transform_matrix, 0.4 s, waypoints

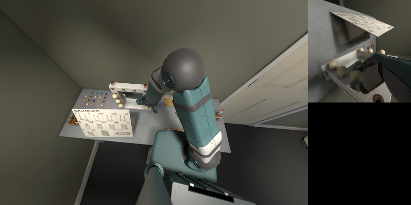R 376 344 242, 66 -10 -75, -22 93 -31, 30, tips 17 23 124, 21 69 126, 4 68 125. Base. Head 12 62. Camera 1 187 950, 46 10 -88, 22 -98 0
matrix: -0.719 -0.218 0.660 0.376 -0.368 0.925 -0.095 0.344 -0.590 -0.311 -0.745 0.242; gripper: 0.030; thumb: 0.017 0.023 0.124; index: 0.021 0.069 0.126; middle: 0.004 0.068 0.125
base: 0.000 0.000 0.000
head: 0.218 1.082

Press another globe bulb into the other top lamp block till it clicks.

matrix: -0.724 -0.196 0.661 0.392 -0.348 0.932 -0.104 0.345 -0.596 -0.305 -0.743 0.243; gripper: 0.015; thumb: 0.018 0.056 0.113; index: 0.020 0.046 0.118; middle: 0.005 0.055 0.121
